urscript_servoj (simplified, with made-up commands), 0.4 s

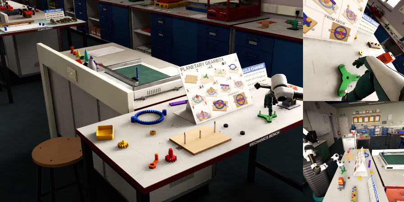R joints -6 50 119 12 -107 93, 345 -496 58, 0 0 -100, 15 -99 0, 92, tips 15 -6 124, 24 100 125, 6 101 125, -10 40 66, -21 39 60. Torso joints 418. Base. Camera 455 1433 885, 26 -89 -38, -96 -26 -3
servoj([-0.1128, 0.8646, 2.0687, 0.2153, -1.8724, 1.6262])
rq_move(12)
set_thumb([0.015, -0.006, 0.124])
set_index([0.024, 0.100, 0.125])
set_middle([0.006, 0.101, 0.125])
set_ring([-0.010, 0.040, 0.066])
set_little([-0.021, 0.039, 0.060])
set_torso([0.418])
set_base([0.000, 0.000, 0.0000])

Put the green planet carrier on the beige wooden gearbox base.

servoj([-0.1301, 0.7905, 2.0215, 0.1350, -1.8133, 1.5863])
rq_move(13)
set_middle([0.006, 0.100, 0.125])
